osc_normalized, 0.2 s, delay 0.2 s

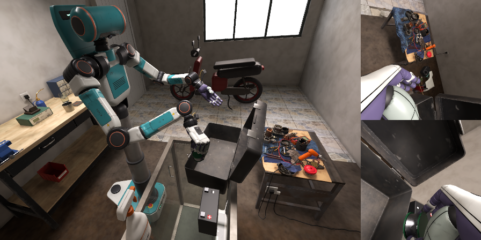R 563 -256 195, -12 -33 -94, 88 -46 5, 19, tips 15 17 122, 15 69 123, 7 33 70, -8 29 64, -17 31 57. L 604 190 264, 65 -75 -12, -42 -48 77, 93, tips 15 10 122, 21 -103 119, 4 -105 123, -13 -106 119, -28 -102 98. Camera 674 -794 757, -27 79 -55, 96 26 -9

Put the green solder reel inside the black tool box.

[0.085, 0.118, -0.213, 0.022, 0.012, -0.111, 0.92, 0.000, 0.000, 0.000, 0.000, 0.000, 0.000, 0.000, 0.000, 0.000, 0.000, 0.000, 0.000, 0.000, 0.000, 0.000, 0.000, 0.000, 0.000, 0.000, 0.000, 0.000, -1.00, 0.000, 0.000, 0.000, 0.000, 0.000, 0.000, 0.000, 0.000, 0.000, 0.000, 0.000, 0.000, 0.000, 0.000, 0.000]
